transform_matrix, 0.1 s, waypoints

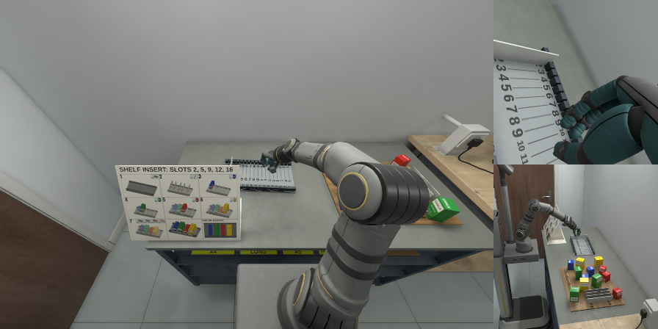R 539 69 134, 8 2 -100, 85 52 8, 13, tips 12 27 104, 20 52 105, 5 52 106. Base. Head 0 46. Camera 20 159 682, 70 0 -72, 0 -100 0
matrix: -0.523 0.848 0.081 0.539 0.852 0.524 0.016 0.069 -0.029 0.077 -0.997 0.134; gripper: 0.013; thumb: 0.012 0.027 0.104; index: 0.020 0.052 0.105; middle: 0.005 0.052 0.106
base: 0.000 0.000 0.000
head: 0.000 0.801

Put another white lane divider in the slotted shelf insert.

matrix: -0.122 0.991 0.055 0.515 0.992 0.123 -0.011 -0.008 -0.018 0.053 -0.998 0.145; gripper: 0.012; thumb: 0.012 0.026 0.104; index: 0.019 0.051 0.105
base: 0.001 0.000 0.000
head: -0.013 0.796
